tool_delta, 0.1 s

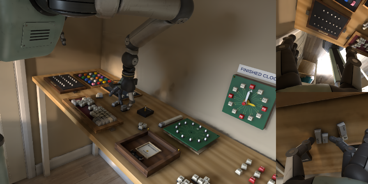R -11 468 930, -1 100 3, -62 -3 78, 38, tips 0 -29 145, 23 102 129, 0 26 147, -23 102 130. L -435 235 1158, 0 100 0, 87 0 -49, 126, tips 0 76 145, 23 -74 147, 0 -74 147, -23 -74 147. Base. Camera 1317, 5 39 92, 99 -12 0

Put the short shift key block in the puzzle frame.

R500500504500500500494t500502499i500500500m500497500r500500500 L500500500500500500500 B500500500
